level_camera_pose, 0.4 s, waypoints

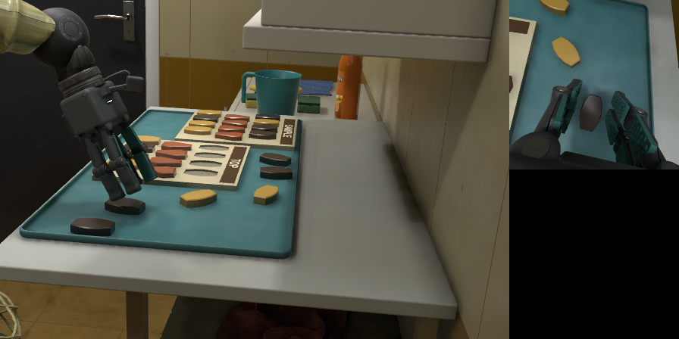R -172 335 919, 46 88 -13, -27 0 -96, 47. Camera 390, 1 32 95, 100 -5 0
R457584480546588487473500404047

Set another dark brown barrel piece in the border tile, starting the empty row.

R457588479546588487473500404047
